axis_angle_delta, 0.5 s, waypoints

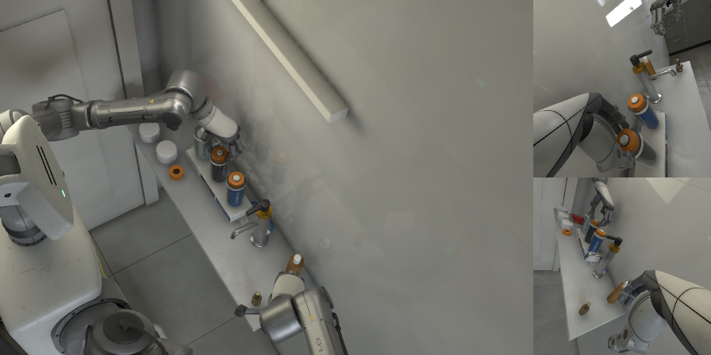R 464 -208 182, 0 0 -100, 76 65 0, 60, tips 12 13 134, 26 88 135, 7 89 135, -11 43 71. L 556 223 168, -1 0 -100, -64 77 1, 38, tips 14 -20 135, 26 -74 136, 7 -75 135, -11 -45 63. Base. Camera 81 -546 1600, 33 39 -86, 85 -53 8

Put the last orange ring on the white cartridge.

right position: 0.0 0.0 0.0; gripper: 6.0; thumb: 0.0 0.0 0.0; index: 0.0 0.0 0.0; middle: 0.0 0.0 0.0; ring: 0.0 0.0 0.0
left position: -4.2 3.9 2.6; gripper: 5.7; thumb: -0.1 0.8 -0.1; index: -0.1 -1.3 -0.1; middle: 0.0 -1.2 0.0; ring: 0.0 0.1 0.5
base: 0.0 0.0 0.0
